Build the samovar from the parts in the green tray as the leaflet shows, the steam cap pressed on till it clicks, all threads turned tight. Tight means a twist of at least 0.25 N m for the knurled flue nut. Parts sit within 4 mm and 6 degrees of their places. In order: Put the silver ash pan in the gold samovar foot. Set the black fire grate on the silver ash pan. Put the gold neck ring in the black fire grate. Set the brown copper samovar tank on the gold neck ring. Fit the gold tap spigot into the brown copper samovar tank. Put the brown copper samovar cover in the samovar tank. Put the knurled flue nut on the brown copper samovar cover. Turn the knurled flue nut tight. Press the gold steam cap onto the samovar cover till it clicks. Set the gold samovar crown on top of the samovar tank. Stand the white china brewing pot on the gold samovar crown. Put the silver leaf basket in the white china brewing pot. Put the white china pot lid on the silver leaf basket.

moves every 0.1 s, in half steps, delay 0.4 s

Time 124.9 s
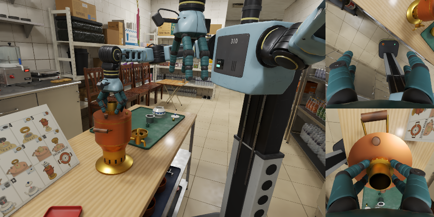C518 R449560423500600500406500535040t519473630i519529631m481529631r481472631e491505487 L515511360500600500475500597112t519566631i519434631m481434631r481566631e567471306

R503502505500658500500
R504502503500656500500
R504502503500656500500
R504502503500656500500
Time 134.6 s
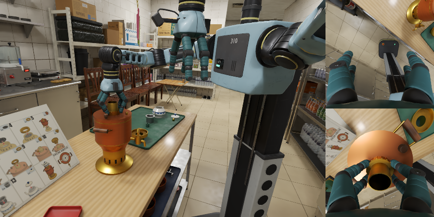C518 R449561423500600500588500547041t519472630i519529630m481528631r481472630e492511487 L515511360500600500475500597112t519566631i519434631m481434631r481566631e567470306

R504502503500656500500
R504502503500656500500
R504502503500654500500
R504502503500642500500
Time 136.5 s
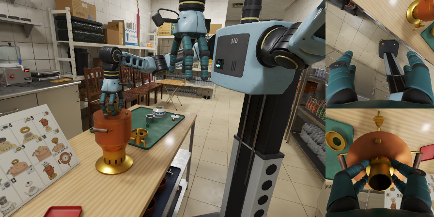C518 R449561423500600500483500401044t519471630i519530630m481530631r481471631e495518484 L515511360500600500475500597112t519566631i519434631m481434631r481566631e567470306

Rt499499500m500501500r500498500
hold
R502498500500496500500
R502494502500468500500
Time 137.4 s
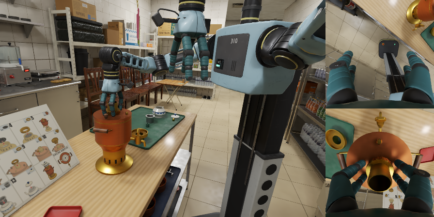C518 R449561423500600500491500400061t518462631i519539631m481538631r481461631e495518484 L515511360500600500475500597112t519566631i519434631m481434631r481566631e567470306

R502494502500344500500
R502498500500342500500
R502498502500342500500
R502498502500342502500
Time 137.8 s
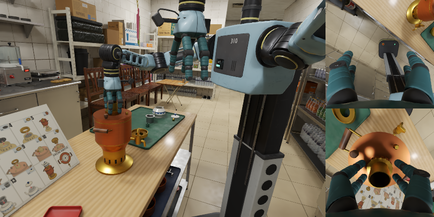C518 R449559423500600500555500416061t518462631i519539631m481538631r481461631e494515485 L515511360500600500475500597112t519566631i519434631m481434631r481566631e567470306

R504498503500342502500
R502498502500342502500
R504498503500342500500
R502500502500342500500
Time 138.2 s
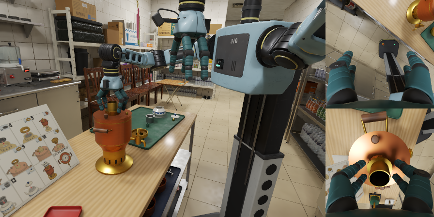C518 R449559423500600500599500485061t518462631i519539631m481538631r481461631e493512486 L515511360500600500475500597112t519566631i519434631m481434631r481566631e567470306

R502498500500342500500
R502500502500342502500
R504500503500342502500
R504500503500342502500
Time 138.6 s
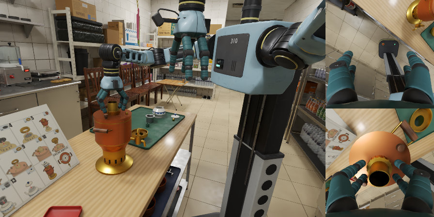C518 R449559423500600500577500563061t518462631i519539631m481538631r481461631e492509487 L515511360500600500475500597112t519566631i519434631m481434631r481566631e567470306

R502504502500342500500
R502508502500344500500
R502508502500356500500
R502508502500376500500
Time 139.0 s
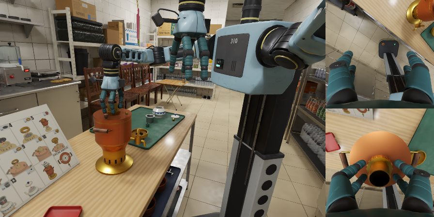C518 R449559423500600500504500600061t518462631i519539631m481538631r481461631e491507487 L515511360500600500475500597112t519566631i519434631m481434631r481566631e567470306

R502506502500414500500
hold
hold
hold
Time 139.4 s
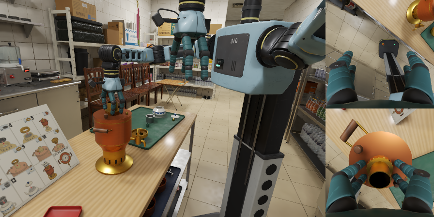C518 R449560423500600500431500572061t518462631i519539631m481538631r481461631e491506487 L515511360500600500475500597112t519566631i519434631m481434631r481566631e567470306

hold
hold
Rt500506500i500494500m500494500r500506500
Rt500512500i500487500m500488500r500512500
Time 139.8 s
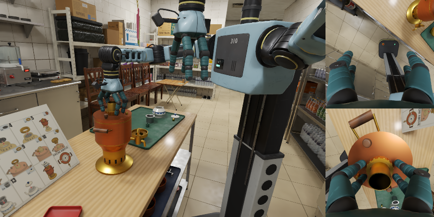C518 R449561423500600500413500550061t518462631i519539631m481538631r481461631e491506487 L515511360500600500475500597112t519566631i519434631m481434631r481566631e567470306

Rm500488500r500512500
Rt500503500i500495500m500495500r500505500
Rt500512497i500481496m500481496r500518496
Rt500524492i500464486m500464486r500534487
R502500502500504500500t500531488i500455478m500456478r500543479
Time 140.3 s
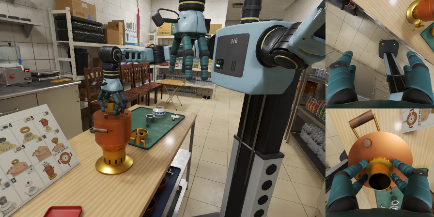C518 R449561423501600500413500549047t518469631i519532631m481532631r481468631e491506487 L515511360500600500475500597112t519566631i519434631m481434631r481566631e567470306

R502500502500530500500e503510496
R502502502500562500500t500529489i500457479
R502504502500600500500
R502504502500626500500t499528489
R502504502498642500500
R502504502498648500500
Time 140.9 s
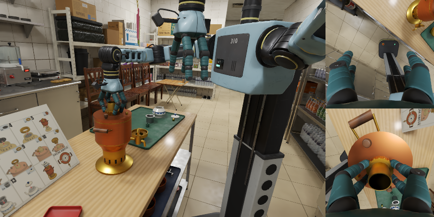C518 R449561423500600500415500552042t519471630i519529631m481528631r481472631e491506487 L515511360500600500475500597112t519566631i519434631m481434631r481566631e567470306

R502504502500652500500
R502504502500652500500
R502504502500654500500
R502504502500654500500
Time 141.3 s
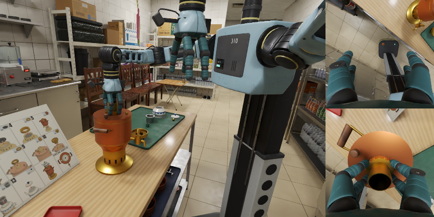C518 R449561423501600500457500590042t519472630i519529631m481528631r481472631e492508487 L515511360500600500475500597112t519566631i519434631m481434631r481566631e567470306

R502504502500654500500
R501504504500652500500
R503506505500652500500
R503510505500652500500e507526493
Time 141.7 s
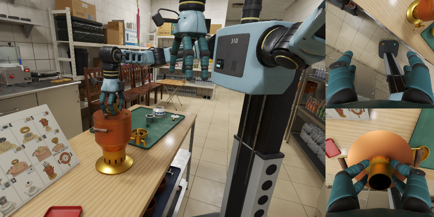C518 R449561423500600500535500593042t519472630i519529631m481528631r481472631e492509487 L515511360500600500475500597112t519566631i519434631m481434631r481566631e567470306

R503514505500654500500
R503516505500654500500
R503518505500650500500
R503520505500642500500
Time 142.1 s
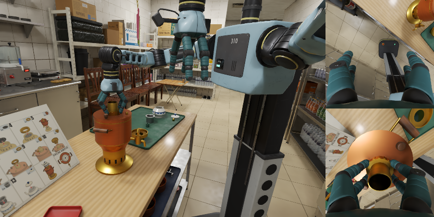C518 R449561423500600500592500539042t519472630i519529631m481528631r481472631e492511486 L515511360500600500475500597112t519566631i519434631m481434631r481566631e567470306

R503520505500626500500
R504520503500608498500
R504520503500586498500
R504520503500564498500
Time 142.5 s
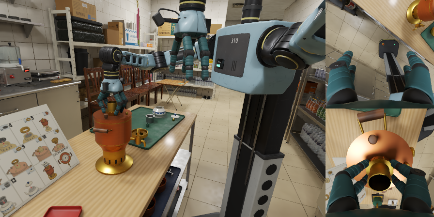C518 R449561423499600500592500460041t519471630i519529630m481528631r481472631e493514486 L515511360500600500475500597112t519566631i519434631m481434631r481566631e567470306

R504518503500540498500
hold
hold
hold
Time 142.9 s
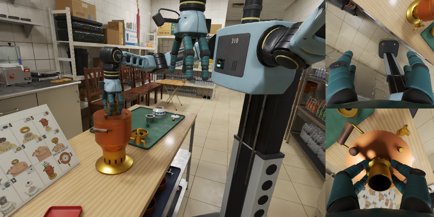C518 R449561423499600500552500414041t519471630i519529630m481528631r481472631e494516485 L515511360500600500475500597112t519566631i519434631m481434631r481566631e567470306

hold
hold
R504514503500498500500
R504510501500496500500
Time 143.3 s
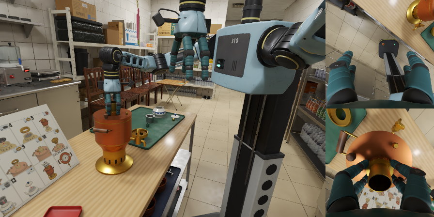C518 R449561423499600500537500407041t519471630i519529630m481528631r481472631e494517484 L515511360500600500475500597112t519566631i519434631m481434631r481566631e567470306

R504504501
R504498501
R504492501
R504486501
hold
R502486498
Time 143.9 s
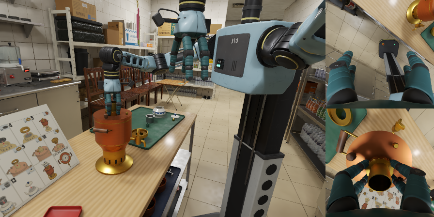C518 R449561423499600500538500408041t519471630i519529630m481528631r481472631e494517485 L515511360500600500475500597112t519566631i519434631m481434631r481566631e567470306

R502488498500502500500
R502490498
R504496501
R504500501
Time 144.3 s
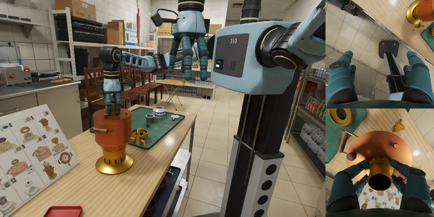C518 R449561423500600500539500408041t519472630i519529630m481528631r481472631e494517485 L514511360500600500475500597112t519566631i519434631m481434631r481566631e567470306

hold
R504500501
hold
hold
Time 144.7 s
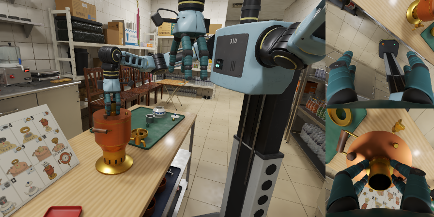C518 R448561423500600500538500407041t519472630i519529630m481528631r481472631e494516484 L514511360500600500475500597112t519566631i519434631m481434631r481566631e568470306

Rt500515496i500477493m500477493r500523493
Rt500501500i500501500m500501500r500501500
Rt500498500i500502500m500502500r500498500
Rt500496500i500504500m500504500r500496500
Rt499491500i500509500m500510500r500490500
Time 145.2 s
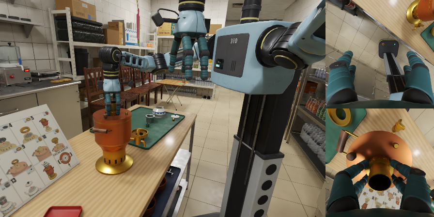C518 R449561423500600500538500407043t520471630i519530631m481529631r481471631e494516484 L515511360500600500475500597112t519566631i519434631m481434631r481566631e567470306

Rt499490500i500510500m500511500r500489500
Rt499493501i500507500m500508500r500492500
Rt500498501i500503500m500503500r500497500
hold
Rt500501500
R502494502
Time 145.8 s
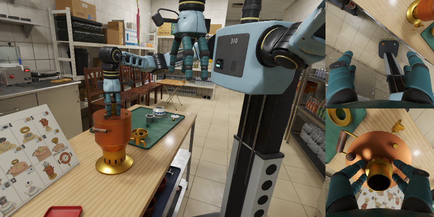C518 R449561422500600500538500407062t519461630i519539631m481539631r481461631e494516484 L515511360500600500475500597112t519566631i519434631m481434631r481566631e567470306

R502484502
R502470502
R502454502
R504440503
R504426503e488462498
R506418517500498500500e485446516
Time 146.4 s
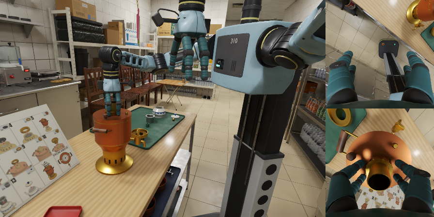C518 R449561422500600500538500407064t519460631i519540631m481540631r481459631e494516484 L515511360500600500475500597112t519566631i519434631m481434631r481566631e567470306

R510416544500496500500e487434547
R516430579500494500500e495436584
R523452615500490500500e509450615
R530482636500490498500e526470633
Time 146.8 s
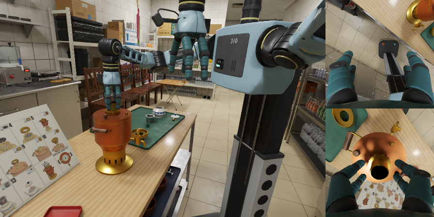C518 R449553423500600500538500407064t519460631i519540631m481540631r481459631e493513484 L515511360500600500475500597112t519566631i519434631m481434631r481566631e567470306

R537508645500488498500e540486635
R541530646501488496500
R545548642501488496500
R548558639501488496500
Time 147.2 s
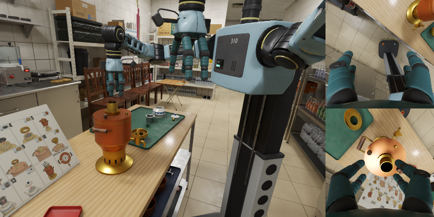C518 R450541431498600500540500408064t519460631i519540631m481540631r481459631e492504495 L515511360500600500475500597112t519566631i519434631m481434631r481566631e567470306

R551562635500488498500
R553564633500488498500
R555564634502488498500
R559564632502488498500
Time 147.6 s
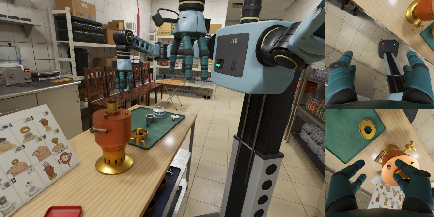C518 R456544453499600499546500411064t519460631i519540631m481540631r481459631e499502516 L515511360500600500475500597112t519566631i519434631m481434631r481566631e567470306

R561564631502490498500
R564564627500490498500
R566564625500490498500
R568562624500488500500
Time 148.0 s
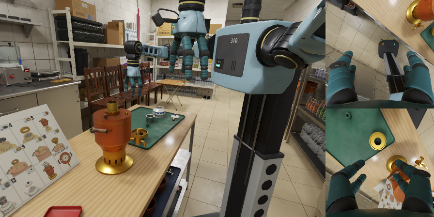C518 R463554473499600499551499414064t519460631i519540631m481540631r481459631e513503533 L515511360500600500475500597112t519566631i519434631m481434631r481566631e567470306

R571562622502488500500
R573562620502488500500
R577562619502488498500
R579562617500488498500
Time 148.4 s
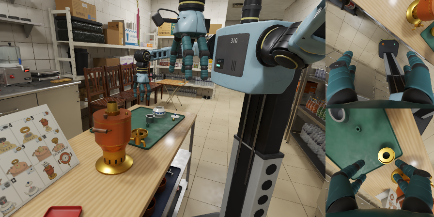C518 R472564493500600499556499417064t519460631i519540631m481540631r481459631e529498544 L515511360500600500475500597112t519566631i519434631m481434631r481566631e567470306

R581562617500488500500
R584562616500488500500
R586562614502488500500e548466501
R587564610502488500500
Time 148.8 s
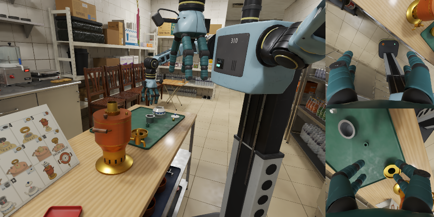C518 R483574512500600499562500421064t519460631i519540631m481540631r481459631e543489550 L515511360500600500475500597112t519566631i519434631m481434631r481566631e567470306

R589566608502490500500
R589570604502488500500
R588574600502488500500
R584574589502490500500
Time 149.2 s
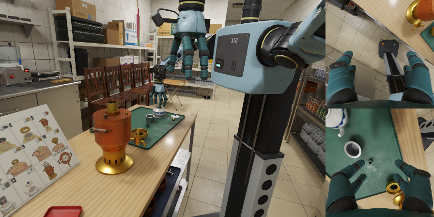C518 R496584530500600499567499425064t519460631i519540631m481540631r481459631e552482550 L515511360500600500475500597112t519566631i519434631m481434631r481566631e567470306

R575570578502490500500
R561558564
R547544550502494500500
R533530533
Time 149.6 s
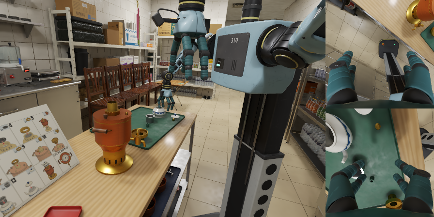C518 R509595546500600499571499430064t519460631i519540631m481540631r481459631e556480550 L515511360500600500475500597112t519566631i519434631m481434631r481566631e567470306

hold
hold
hold
hold
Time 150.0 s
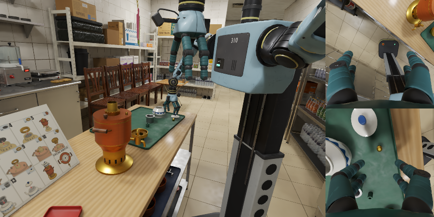C518 R519606557500600499574499433064t519460631i519540631m481540631r481459631e554483550 L515511360500600500475500597112t519566631i519434631m481434631r481566631e567470306

hold
hold
hold
R503498496
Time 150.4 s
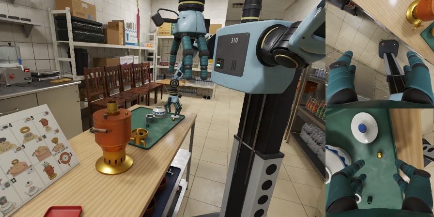C518 R521608559500600500575500434064t519460631i519540631m481540631r481459631e553484551 L514511360500600500475500597112t519566631i519434631m481434631r481566631e567470306

hold
hold
R501498496
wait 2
R502500498
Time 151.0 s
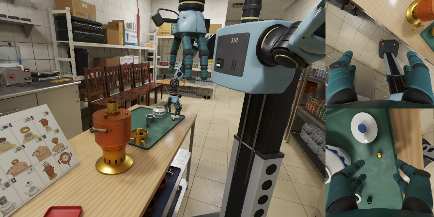C518 R521608559500600500575500434064t519460631i519540631m481540631r481459631e553483551 L515511360500600500475500597112t519566631i519434631m481434631r481566631e567470306

Rt500506500i500494500m500494500r500506500
R502508500t500512500i500488500m500488500r500512500
R502516502t500512500i500488500m500488500r500512500
R502526502t500512500i500488500m500488500r500512500
R502534502t500503499i500495499m500495499r500505499
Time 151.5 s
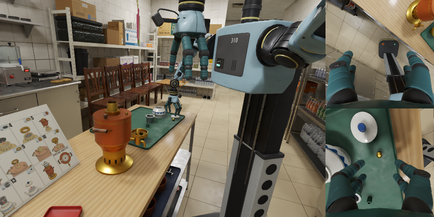C518 R521608559500600500575500434064t519460631i519540631m481540631r481459631e553483551 L515511360500600500475500597112t519566631i519434631m481434631r481566631e567470306

R502538500t500513496i500480494m500479494r500521494
R502540500t500503499i500495499m500495499r500505499
R502540500t500514497i500481494m500480494r500520494
R502540498t500496502i500505502m500504502r500496502
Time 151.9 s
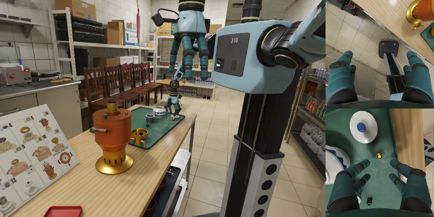C518 R521610559500600500575500434039t519473631i519529631m481529631r481471631e552485551 L515511360500600500475500597112t519566631i519434631m481434631r481566631e567470306

R502534498i500506503m500507503r500494503
R502528500i500510504
Rt500497501r500494502
hold
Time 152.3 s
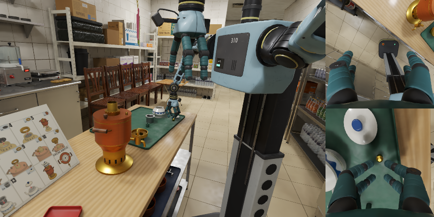C518 R521616559500600500575500434018t519482629i519516628m481516628r481484628e548490550 L514511360500600500475500597112t519566631i519434631m481434631r481566631e567470306

hold
hold
hold
Rt500505500i500495500m500495500r500505500
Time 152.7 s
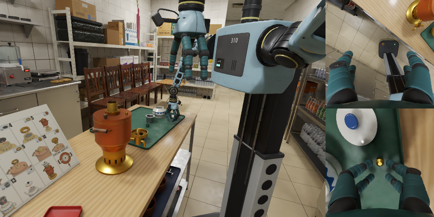C518 R521621559500600500575500434028t519478631i519522631m481522631r481479631e544494550 L514511360500600500475500597112t519566631i519434631m481434631r481566631e567470306

hold
Rt500505500i500495500m500495500r500505500
Rt500505500i500495500m500495500r500505500
Rt500505500i500495500m500495500r500505500
Rt500505500i500495500m500495500r500505500
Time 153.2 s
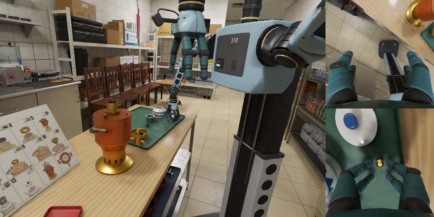C518 R521621559500600500575500434025t519480631i519520631m481521631r481480631e544494550 L515511360500600500475500597112t519566631i519434631m481434631r481566631e567470306

Rt500499500i500501500m500495500r500505500
Rt500499500m500495500r500505500
Rm500495500r500505500
Rm500495500r500505500
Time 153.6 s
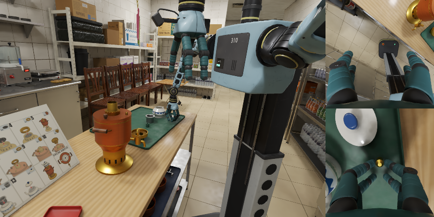C518 R521621559500600500575500434015t519485631i519516631m481515631r481486631e544494550 L515511360500600500475500597112t519566631i519434631m481434631r481566631e567470306

Ri500499500m500495500r500505500
Rt500507497i500490496m500491496r500508496
Rt500519492i500473487m500476485r500524485
Rt500528484i500460474m500464471r500536471
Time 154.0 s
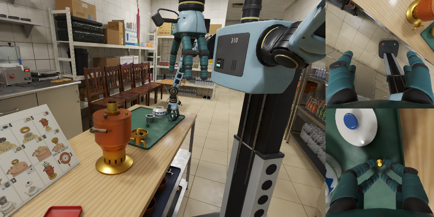C518 R521621559500600500575500434017t519484631i519517631m481509631r481491631e544494550 L515511360500600500475500597112t519566631i519434631m481434631r481566631e567470306

R502494498t500529483i500458470m500462467r500538468
R502482498m500463468
R497464491500496502500t500527484
R489444480500490502500e538460506
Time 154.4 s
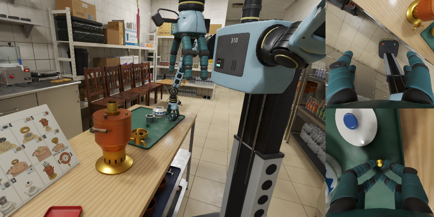C518 R521621559500600500575500434012t519487630i519515630m481505630r481495630e544494550 L514511360500600500475500597112t519566631i519434631m481434631r481566631e567470306

R472430459500482502500e542456504
R455422435500470500500e538460502
R438420414500462500500e526468500
R430422399500456500500e516480500
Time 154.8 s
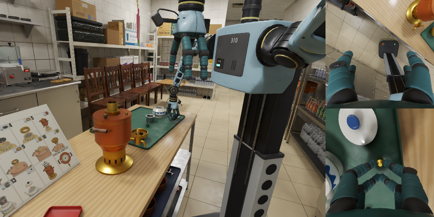C518 R521618559500600500575500434011t519488630i519514630m481505630r481495630e545492550 L514511360500600500475500597112t519566631i519434631m481434631r481566631e567470306

R426426390500452500500
R426428386500452500500
R429430382500452500500
R431428380500452500500
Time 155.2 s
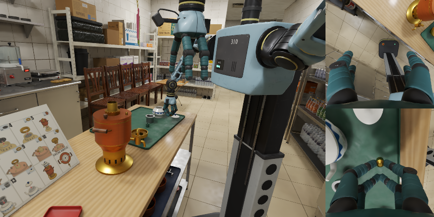C518 R514607549500600500584500446011t519488630i519514630m481505630r481495630e551486551 L515511360500600500475500597112t519566631i519434631m481434631r481566631e567471307

R434428377498452500500
R438428377498452500500
R438428375498452502500
R442430374500454502500
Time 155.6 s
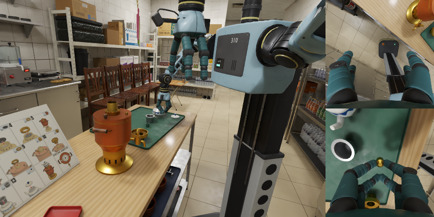C518 R502596532500600500595500469011t519488630i519514630m481505630r481495630e551485551 L514511360500600500475500597112t519566631i519434631m481434631r481566631e567470306

R444428372500454500500
R449430371500454500500
R451428371500454500500
R455430370500456500500
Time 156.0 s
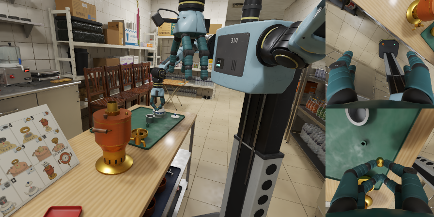C518 R492585514500600500600500494011t519488630i519514630m481505630r481495630e546488550 L514511360500600500475500597112t519566631i519434631m481434631r481566631e567470306

R457428370500456500500
R459428368498456500500
R463428367498456500500
R468430366498456502500
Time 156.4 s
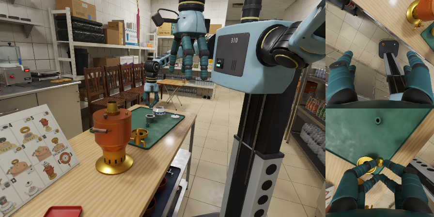C518 R483575494500600500598500518011t519488630i519514630m481505630r481495630e535495547 L514511360500600500475500597112t519566631i519434631m481434631r481566631e567470306

R470430366500456502500t500527485i500458469
R474430365500456502500e404510399
R476428365500454500500
R480428364500454500500
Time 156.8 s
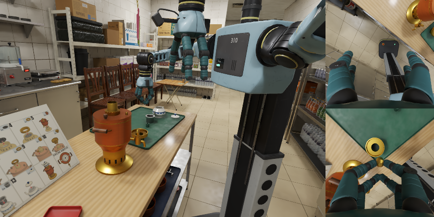C518 R476564474501600500591499540011t519488630i519514630m481505630r481495630e520502539 L514511360500600500475500597112t519566631i519434631m481434631r481566631e567470306

R482432364500454500500
R486436362500454502500
R490460365498456502500
R495498372498458502500
